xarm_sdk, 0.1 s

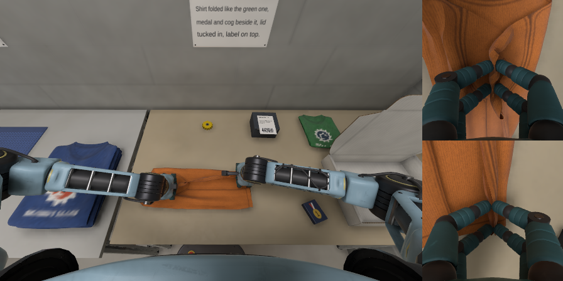R 404 -128 28, 34 0 -94, 94 0 34, 0, tips 19 -9 129, 19 7 128, -19 8 129, -19 -7 128. L 356 162 33, 34 -1 -94, 94 0 34, 0, tips 19 10 129, 19 -6 127, -19 -8 129, -19 9 129. Base. Head 0 54. Camera 126 0 671, 58 0 -81, 0 -100 0
right.set_servo_cartesian([404.2, -127.9, 28.0, 160.2, 0.1, 89.9])
right.set_gripper_position(0)
right.move_thumb(18.7, -9.0, 128.5)
right.move_index(18.6, 6.8, 128.0)
right.move_middle(-18.6, 8.4, 128.7)
right.move_ring(-18.6, -7.2, 128.2)
left.set_servo_cartesian([355.7, 162.1, 33.1, 160.1, 0.4, 90.1])
left.set_gripper_position(0)
left.move_thumb(18.9, 9.9, 128.7)
left.move_index(18.6, -6.0, 127.0)
left.move_middle(-18.6, -7.9, 128.5)
left.move_ring(-18.6, 8.6, 128.9)
base.move(0.0, 0.0, 0.0)
head.move(0.0, 54.4)

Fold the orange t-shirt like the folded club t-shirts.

right.set_servo_cartesian([397.6, -128.8, 28.4, 163.2, 0.2, 89.9])
right.move_thumb(18.7, 2.0, 123.5)
right.move_index(18.6, -10.2, 119.0)
right.move_middle(-18.6, -10.6, 118.7)
right.move_ring(-18.6, 10.8, 119.2)
left.set_servo_cartesian([350.1, 162.3, 32.5, 163.2, -0.1, 90.1])
left.move_thumb(18.9, -3.1, 122.6)
left.move_index(18.6, 11.0, 118.0)
left.move_middle(-18.6, 12.1, 117.5)
left.move_ring(-18.6, -11.4, 117.9)
